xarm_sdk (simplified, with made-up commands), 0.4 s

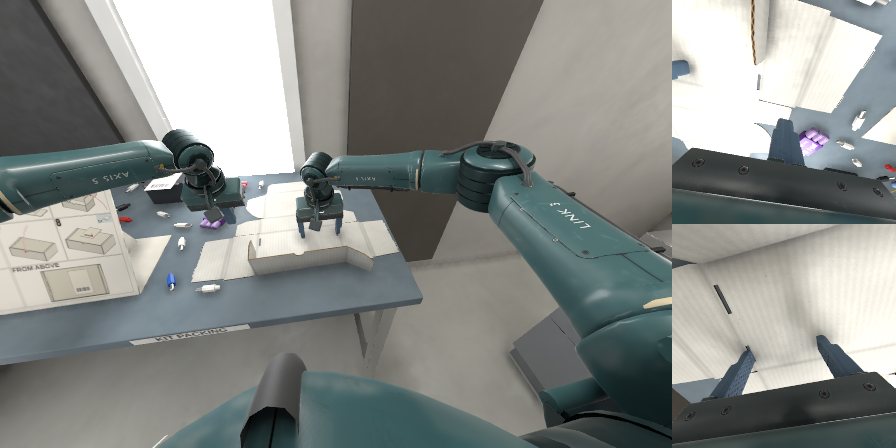R 568 -63 16, 18 0 -98, 1 100 0, 87. L 582 158 86, 30 0 -95, 0 100 0, 0. Base. Camera 108 -16 445, 74 -15 -66, -19 -98 0
right.set_servo_cartesian([568.5, -62.7, 15.9, 179.9, 10.3, 179.5])
right.set_gripper_position(676)
left.set_servo_cartesian([582.3, 158.0, 86.2, -179.8, 17.6, 179.8])
left.set_gripper_position(0)
base.move(0.0, 0.0, 0.0)

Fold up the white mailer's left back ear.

right.set_servo_cartesian([567.1, -65.5, -6.0, 181.9, 9.6, 180.1])
right.set_gripper_position(680)
left.set_servo_cartesian([631.3, 195.1, 50.6, -180.0, 24.7, 179.7])
left.set_gripper_position(2)
base.move(0.0, 0.1, 0.0)
